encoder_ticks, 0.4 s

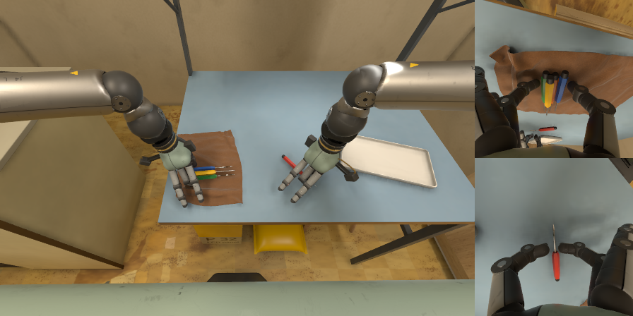R joints 104 47 -117 119 -69 3 33, 442 -221 21, -3 5 -100, -61 79 6, 13, tips 0 -16 129, 23 100 132, 0 14 130, -23 103 129. L joints 96 45 -107 118 -61 0 -11, 463 128 21, 3 -26 -96, 99 12 0, 45, tips 0 32 145, 23 -102 129, 0 -30 147, -23 -98 133. Torso joints 679. Base. Camera 127 -1 575, 57 -1 -82, -1 -100 0
3236,2584,715,3404,1262,2084,2419,13,0,-16,129,23,100,132,0,14,130,-23,103,129,3135,2558,826,3386,1352,2048,1918,45,0,32,145,23,-102,129,0,-30,147,-23,-98,133,679,0,0,2048

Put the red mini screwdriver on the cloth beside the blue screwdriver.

3228,2573,715,3397,1263,2078,2429,13,0,-16,129,23,103,129,0,14,130,-23,102,129,3135,2558,825,3386,1353,2048,1918,45,0,32,145,23,-102,129,0,-30,147,-23,-102,129,679,0,0,2048
